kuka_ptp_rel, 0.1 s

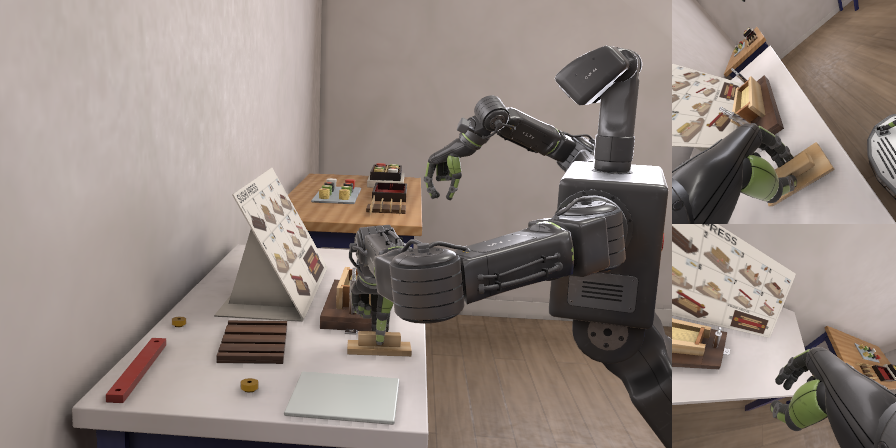R joints 123 80 -92 126 -99 91 -121, 401 -339 234, 1 3 -100, 97 -26 0, 22, tips 15 28 124, 24 65 126, 7 65 125, -10 40 66, -22 39 60. L joints 80 57 -88 119 88 -51 -10, 401 119 35, -1 1 -100, -34 94 1, 14, tips 15 -30 125, 24 -60 126, 7 -60 126, -10 -40 66, -21 -39 59. Torso joints 382. Base. Camera 3 1406 528, 35 -91 -21, -93 -36 2

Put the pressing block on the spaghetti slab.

R: GRIP(22.0)
L: PTP_REL {A1 0.23, A2 -0.04, A3 0.16, A4 0.05, A5 0.20, A6 -0.25, A7 0.12}
L: GRIP(0.3)
L: SET_thumb({thumb_x 1.0, thumb_y -1.8, thumb_z -0.2})
L: SET_index({index_x -0.8, index_y 1.3, index_z -0.1})
L: SET_middle({middle_x 0.0, middle_y 1.6, middle_z -0.5})
